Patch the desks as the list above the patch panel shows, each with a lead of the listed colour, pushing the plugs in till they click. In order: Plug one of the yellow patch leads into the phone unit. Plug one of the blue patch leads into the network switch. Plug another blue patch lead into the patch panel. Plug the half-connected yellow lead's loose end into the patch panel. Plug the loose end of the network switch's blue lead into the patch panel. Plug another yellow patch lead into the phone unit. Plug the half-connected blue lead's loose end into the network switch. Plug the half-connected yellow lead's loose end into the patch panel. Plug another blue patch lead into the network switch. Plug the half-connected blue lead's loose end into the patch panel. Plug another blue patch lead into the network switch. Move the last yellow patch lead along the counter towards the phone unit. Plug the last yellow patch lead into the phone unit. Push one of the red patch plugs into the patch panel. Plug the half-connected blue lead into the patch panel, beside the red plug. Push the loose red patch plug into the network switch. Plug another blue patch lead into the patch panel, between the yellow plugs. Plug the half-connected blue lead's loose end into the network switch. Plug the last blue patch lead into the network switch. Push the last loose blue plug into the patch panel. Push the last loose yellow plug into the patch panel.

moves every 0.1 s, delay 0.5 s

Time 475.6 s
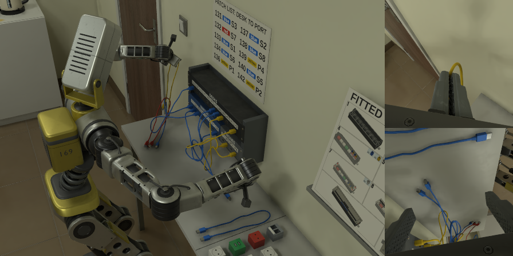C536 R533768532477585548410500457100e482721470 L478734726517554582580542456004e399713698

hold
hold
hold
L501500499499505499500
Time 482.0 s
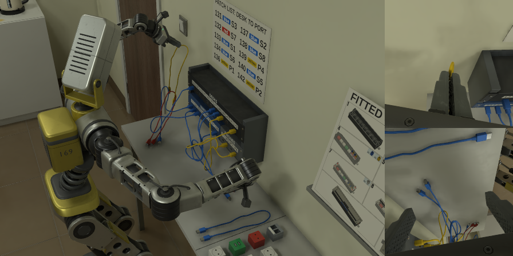C536 R533768532477585548410500457100e482721470 L486707709573561531526516405003e382706699

L486480480494500498500
L492479480494502498500
L496483483496502498500
L499487487497502498500
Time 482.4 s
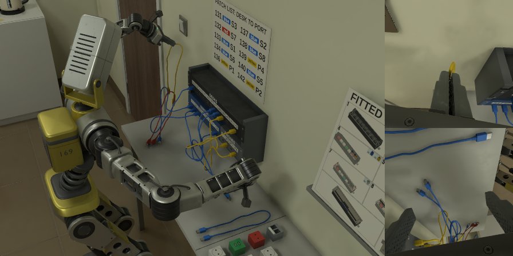C536 R533768532477585548410500457100e482721470 L479707712572561534532514406003e377708699

L500493493
hold
hold
hold
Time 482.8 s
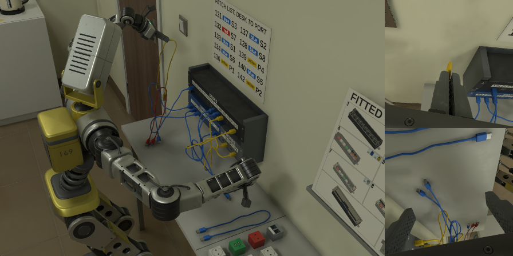C536 R533768532477585548410500457100e482721470 L474699704574561528532505405004e374707698

hold
L500501500
hold
hold
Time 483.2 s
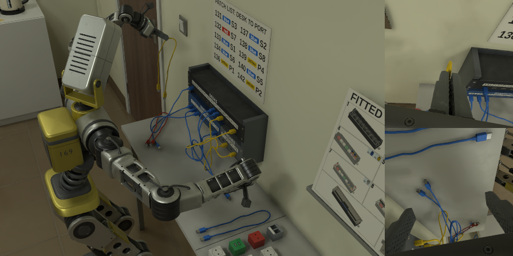C536 R533768532477585548410500457100e482721470 L473696702575561526531503405004e375706698

hold
hold
hold
hold
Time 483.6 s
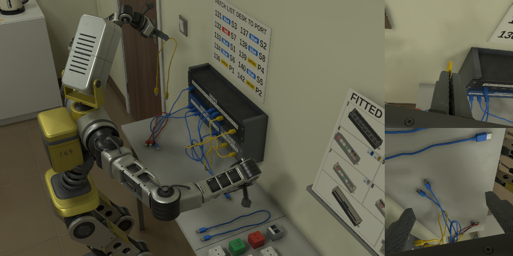C536 R533768532477585548410500457100e482721470 L473696702575561526531503405004e375706698

hold
hold
hold
hold
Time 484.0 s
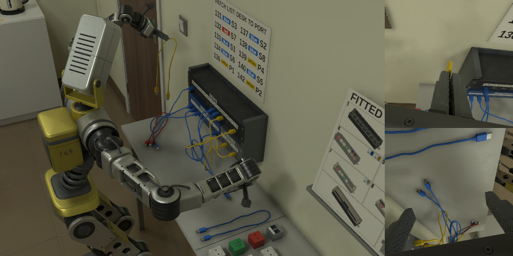C536 R533768532477585548410500457100e482721470 L473696702575561526531503405004e375706698

hold
hold
hold
hold
